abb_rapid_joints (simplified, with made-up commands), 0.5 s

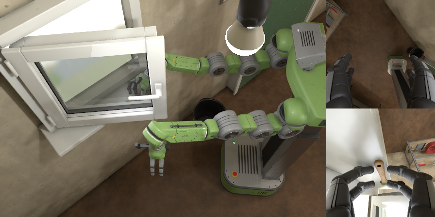R joints -17 83 8 28 161 97 45, 807 74 1192, 52 35 -78, -56 83 0, 25, tips 18 -20 131, 18 21 131, -18 21 131, -18 -21 131. L joints 20 112 -5 8 64 -153 134, 646 405 1248, 0 0 -100, 0 -100 0, 126, tips 18 74 147, 18 -74 147, -18 -74 147, -18 74 147. Torso joints 673. Camera 545 872 2526, 7 -48 -87, -100 -9 -3
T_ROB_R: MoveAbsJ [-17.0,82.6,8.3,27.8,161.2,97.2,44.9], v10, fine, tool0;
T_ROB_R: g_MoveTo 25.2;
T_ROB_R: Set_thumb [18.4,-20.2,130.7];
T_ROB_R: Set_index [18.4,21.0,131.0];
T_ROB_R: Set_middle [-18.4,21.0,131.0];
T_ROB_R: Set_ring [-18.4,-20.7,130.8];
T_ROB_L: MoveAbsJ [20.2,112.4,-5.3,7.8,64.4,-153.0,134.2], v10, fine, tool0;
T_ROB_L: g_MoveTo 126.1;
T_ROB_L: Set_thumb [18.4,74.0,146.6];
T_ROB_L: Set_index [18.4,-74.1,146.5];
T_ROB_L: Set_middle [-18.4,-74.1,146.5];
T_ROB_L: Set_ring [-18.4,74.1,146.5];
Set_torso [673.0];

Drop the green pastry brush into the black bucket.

T_ROB_R: MoveAbsJ [-16.9,82.6,8.4,27.8,161.3,97.4,44.8], v10, fine, tool0;
T_ROB_R: g_MoveTo 11.3;
T_ROB_R: Set_thumb [18.4,-15.0,127.9];
T_ROB_R: Set_index [18.4,11.8,126.9];
T_ROB_R: Set_middle [-18.4,12.1,127.0];
T_ROB_R: Set_ring [-18.4,-12.9,126.9];
T_ROB_L: MoveAbsJ [20.0,112.4,-5.4,7.9,64.4,-153.1,134.3], v10, fine, tool0;
